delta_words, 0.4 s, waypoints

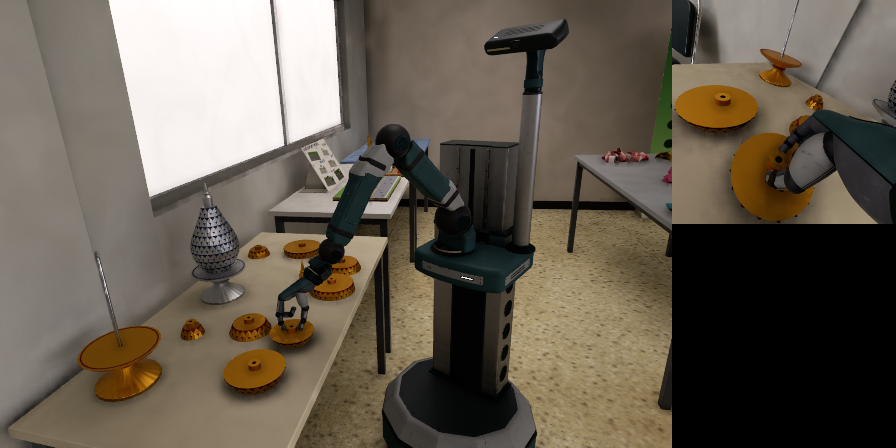R -164 633 1033, -4 93 -37, -100 -3 5, 18, tips 15 23 124, 15 70 126, 7 44 74. Base. Camera 677, -2 31 95, 100 6 0

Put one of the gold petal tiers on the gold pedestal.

R right 0 tipaway 0 close 18t501512497i502485496m500500498 B500500500
